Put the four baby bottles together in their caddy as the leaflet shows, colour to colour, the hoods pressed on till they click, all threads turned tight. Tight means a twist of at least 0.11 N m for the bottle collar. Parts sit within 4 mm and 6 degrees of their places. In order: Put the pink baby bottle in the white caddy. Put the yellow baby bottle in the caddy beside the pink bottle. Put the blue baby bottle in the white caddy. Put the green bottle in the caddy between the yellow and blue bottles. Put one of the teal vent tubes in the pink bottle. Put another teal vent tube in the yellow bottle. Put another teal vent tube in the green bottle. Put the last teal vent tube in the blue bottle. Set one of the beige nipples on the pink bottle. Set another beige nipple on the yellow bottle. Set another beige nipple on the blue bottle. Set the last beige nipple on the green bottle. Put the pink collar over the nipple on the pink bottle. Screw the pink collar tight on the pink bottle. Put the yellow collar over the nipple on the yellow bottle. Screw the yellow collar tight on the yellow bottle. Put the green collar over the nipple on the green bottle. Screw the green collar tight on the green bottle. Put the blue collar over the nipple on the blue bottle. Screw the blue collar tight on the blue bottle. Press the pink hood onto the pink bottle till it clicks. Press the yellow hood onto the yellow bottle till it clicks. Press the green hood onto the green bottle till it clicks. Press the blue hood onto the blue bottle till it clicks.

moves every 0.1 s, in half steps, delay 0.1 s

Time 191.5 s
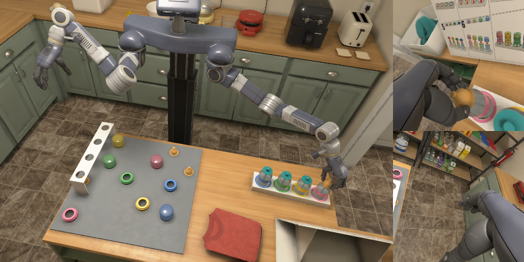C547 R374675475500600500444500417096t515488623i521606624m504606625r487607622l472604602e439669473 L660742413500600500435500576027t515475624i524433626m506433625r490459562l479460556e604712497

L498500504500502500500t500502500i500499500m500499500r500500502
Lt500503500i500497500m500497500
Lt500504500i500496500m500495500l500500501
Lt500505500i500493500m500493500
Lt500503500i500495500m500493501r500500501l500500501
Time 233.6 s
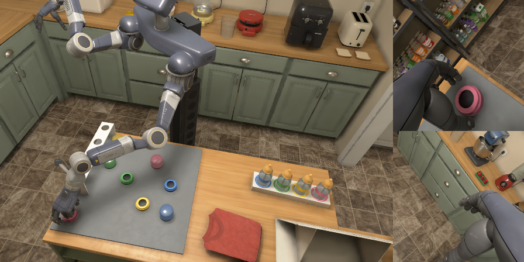C547 R335675574500600500404500474096t515488623i521606624m504606625r487607622l472604602e383669531 L392766380500600500550500587067t515495624i524413625m506412625r490460566l478460560e474720443

L501518503t500496500i500505500m500505500
Lt500496500i500505500m500505500
Lt500496500i500505500m500505500
Lt500501500i500501500m500505500
Lt500499500m500501500
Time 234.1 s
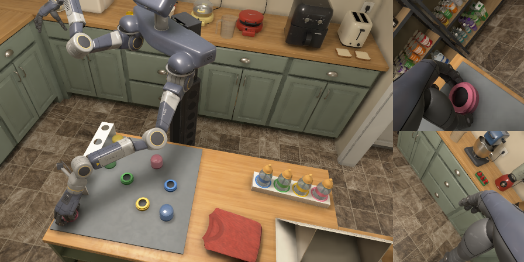C547 R335675574500600500404500474096t515488623i521606624m504606625r487607622l472604602e383669531 L392771380500600500550500587054t515489624i524420625m506420625r490460566l478460560e473721444

Lt501486499i499506500m500504499r500499498l501500499
L504496502t502473496i499512499m500509498r500500497l501500497
L508484501500496500500t503467493i499516497m499514496r500500497
L517470501500490500500t502469493r500500497l500500497
L543458498500476500500t502468492i498519496m500517495r500500497
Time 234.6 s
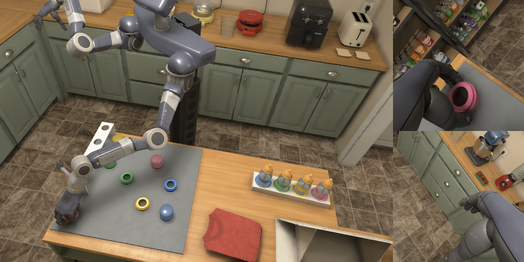C547 R335675574500600500404500474096t515488623i521606624m504606625r487607622l472604602e383669531 L393769380500600500548500588051t515487624i524421625m506422625r490460563l479460557e474721444

L573454494500462500500r500500497l500499498
L596454491500450500500m500516496r500500497l501499498
L610452491500440500500e544500489
L612452491501432498500i498518497r500499497l500499498e537492491
L612454490501430498500e526488490
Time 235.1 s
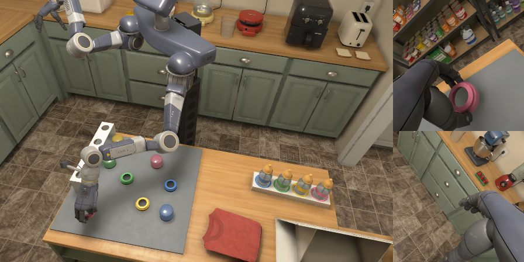C547 R335675574500600500404500474096t515488623i521606624m504606625r487607622l472604602e383669531 L419755377499600499498501600050t515487624i524421625m506422625r491460558l479459553e487722441

L612454490501428498500e519486491
L614454490501426498500r499499499l500499498e516482490
L614454490502426501500e512478488
L614454490502426501500e510474487
L614454490501426498500r500498499e508468486
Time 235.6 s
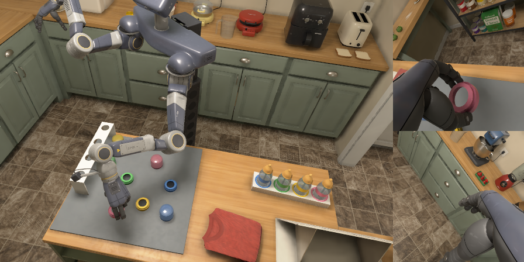C547 R335675574500600500404500474096t515488623i521606624m504606625r487607622l472604602e383669531 L447744374499600499440500580050t515487624i524421625m506422625r490458556l478458551e492719439

L610456491501430498500e511464485
L591462493501444498500e529444480
L572472496501456498500e548418478
L566474495501462498500e546408481
L571474495500462500500e536418488
